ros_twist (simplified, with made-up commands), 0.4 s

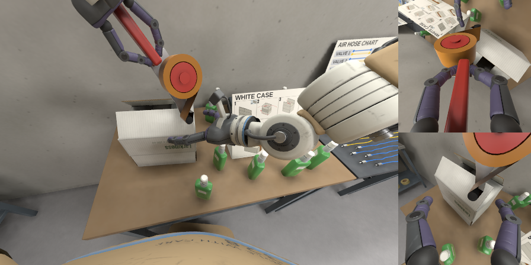R 360 47 299, 52 71 -47, 81 -59 0, 126, tips 0 -72 146, 0 70 147. L 427 140 453, 33 -37 -87, -57 66 -50, 15, tips 0 15 145, 0 -17 147. Base. Head 4 48. Camera 97 6 565, 66 5 -75, 7 -100 0

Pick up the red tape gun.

right_twist: {linear: {x: 0.000, y: -0.001, z: 0.000}, angular: {x: 0.00, y: 0.00, z: 0.00}}
right_gripper: {position: 0.126}
right_thumb: {thumb_x: 0.000, thumb_y: 0.000, thumb_z: 0.000}
right_index: {index_x: 0.000, index_y: 0.000, index_z: 0.000}
left_twist: {linear: {x: 0.113, y: -0.121, z: 0.040}, angular: {x: 0.21, y: -0.34, z: -0.54}}
left_gripper: {position: 0.000}
left_thumb: {thumb_x: 0.000, thumb_y: 0.000, thumb_z: 0.000}
left_index: {index_x: 0.000, index_y: 0.000, index_z: 0.000}
cmd_vel: {linear: {x: 0.000, y: 0.000}, angular: {z: 0.000}}
head: {pan: 0.00, tilt: 0.00}
